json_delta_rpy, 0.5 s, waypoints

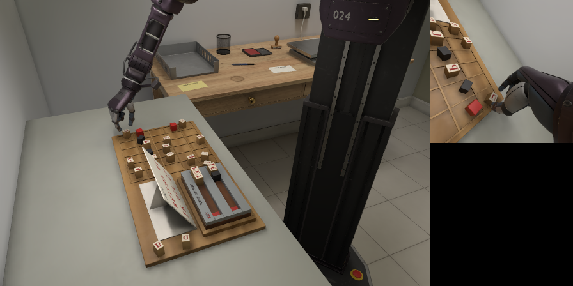R 277 -588 56, 0 0 -100, 99 -17 0, 16, tips 12 19 104, 13 59 106, 5 37 62, -8 34 55, -18 32 50. Base. Camera 874 130 591, -70 -44 -56, -54 84 0

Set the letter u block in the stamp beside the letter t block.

{"arm": {"position": {"x": 1.6, "y": 1.3, "z": -20.1}, "rotation": {"roll": 0.1, "pitch": 0.0, "yaw": 0.0}, "grip": 0.10, "thumb": {"thumb_x": 0.0, "thumb_y": 5.0, "thumb_z": 0.0}, "index": {"index_x": 0.0, "index_y": -7.2, "index_z": 0.1}, "middle": {"middle_x": -0.4, "middle_y": 0.3, "middle_z": -0.6}, "ring": {"ring_x": -0.1, "ring_y": 0.1, "ring_z": -0.6}, "little": {"little_x": 0.2, "little_y": 0.0, "little_z": -0.2}}, "base": {"forward": -0.1, "left": -0.1, "turn_left": 0.0}}
